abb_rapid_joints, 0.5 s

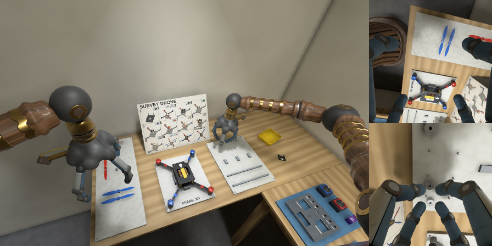R joints 53 79 -104 91 78 -76 -99, 710 -332 65, 0 0 -100, -76 65 0, 32, tips 0 -26 179, 26 0 179, 0 26 179, -26 0 179. L joints 70 93 -83 134 97 -93 -58, 495 292 321, 0 0 -100, 54 84 0, 150, tips 0 85 179, 85 0 179, 0 -85 179, -85 0 179. Torso joints 429. Base. Camera 116 170 852, 68 -28 -68, -33 -94 6
T_ROB_R: MoveAbsJ [52.7,78.9,-103.7,90.9,78.4,-76.5,-98.5], vmax, fine, tool0;
T_ROB_R: g_MoveTo 31.7;
T_ROB_R: Set_thumb [0.0,-25.7,179.2];
T_ROB_R: Set_index [25.8,-0.1,179.1];
T_ROB_R: Set_middle [0.0,25.6,179.0];
T_ROB_R: Set_ring [-25.8,-0.1,178.8];
T_ROB_L: MoveAbsJ [69.6,93.4,-82.9,133.6,97.1,-92.9,-58.4], vmax, fine, tool0;
T_ROB_L: g_MoveTo 149.6;
T_ROB_L: Set_thumb [0.0,84.5,178.6];
T_ROB_L: Set_index [84.7,0.4,178.9];
T_ROB_L: Set_middle [0.0,-84.6,178.8];
T_ROB_L: Set_ring [-84.7,0.0,178.6];
Set_torso [429.0];
Set_base [0.0,0.0,0.0];

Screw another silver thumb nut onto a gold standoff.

T_ROB_R: MoveAbsJ [52.9,78.7,-103.9,90.5,78.1,-76.2,-99.8], vmax, fine, tool0;
T_ROB_R: g_MoveTo 31.4;
T_ROB_R: Set_thumb [0.0,-25.6,179.2];
T_ROB_R: Set_index [25.9,-0.1,179.2];
T_ROB_R: Set_middle [0.0,26.2,178.9];
T_ROB_R: Set_ring [-26.0,-0.1,178.9];
T_ROB_L: g_MoveTo 150.0;
T_ROB_L: Set_thumb [0.0,84.8,178.6];
T_ROB_L: Set_index [85.1,0.4,178.9];
T_ROB_L: Set_middle [0.0,-85.0,178.8];
T_ROB_L: Set_ring [-85.0,0.0,178.5];
Set_base [0.0,0.1,0.0];
